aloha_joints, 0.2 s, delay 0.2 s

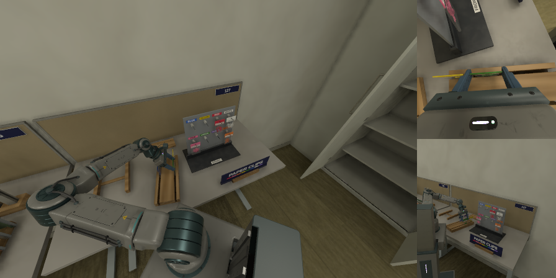R joints -16 81 -77 111 55 58 67, 343 -340 95, -47 -30 -83, -53 85 -1, 69. Torso joints 610. Base. Head -69 43. Camera -47 72 787, 26 -69 -68, -94 -35 0
[-0.276, 1.421, -1.348, 1.940, 0.951, 1.007, 1.176, 0.63, 0.610, 0.000, 0.000, 0.000, -1.210, 0.747]

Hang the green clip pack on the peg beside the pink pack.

[-0.273, 1.422, -1.346, 1.940, 0.953, 1.003, 1.174, 0.60, 0.610, 0.000, 0.000, 0.000, -1.207, 0.747]
